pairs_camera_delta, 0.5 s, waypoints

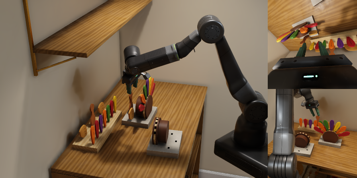R -8 -3 1806, -1 67 75, -55 62 -56, 43. Base. Camera 1046, -2 -90 -44

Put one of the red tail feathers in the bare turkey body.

position x=-167 y=+106 z=-57 rotation rx=-21.8 ry=-12.3 rz=-11.0 | base forward=+0 left=+0 turn_left=+0.0
